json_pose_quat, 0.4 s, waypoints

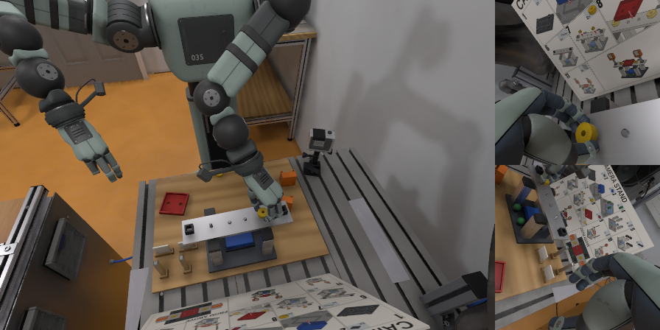R 436 -265 223, 0 -1 -100, 86 51 -1, 44, tips 12 11 105, 20 68 106, 6 68 105, -8 34 55. L 564 52 138, 0 0 -100, -79 -61 0, 18, tips 12 -24 104, 20 -55 105, 5 -55 105, -8 -34 54. Base. Camera 844 -40 635, -65 13 -75, 20 98 0
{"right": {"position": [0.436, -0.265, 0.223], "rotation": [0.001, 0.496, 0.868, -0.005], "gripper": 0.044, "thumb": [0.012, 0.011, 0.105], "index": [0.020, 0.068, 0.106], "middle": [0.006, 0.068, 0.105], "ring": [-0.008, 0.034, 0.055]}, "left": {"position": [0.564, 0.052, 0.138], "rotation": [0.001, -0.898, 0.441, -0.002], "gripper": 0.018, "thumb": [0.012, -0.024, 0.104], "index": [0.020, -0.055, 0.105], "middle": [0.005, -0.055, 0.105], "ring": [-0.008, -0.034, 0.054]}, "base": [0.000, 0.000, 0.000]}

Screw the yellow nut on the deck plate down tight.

{"right": {"position": [0.436, -0.266, 0.223], "rotation": [0.000, 0.496, 0.868, -0.004], "gripper": 0.045, "middle": [0.005, 0.068, 0.105]}, "left": {"position": [0.564, 0.052, 0.136], "rotation": [0.000, -0.712, 0.702, 0.003], "gripper": 0.001, "thumb": [0.015, -0.044, 0.097], "index": [0.019, -0.043, 0.102], "middle": [0.004, -0.044, 0.101], "ring": [-0.008, -0.034, 0.051]}}
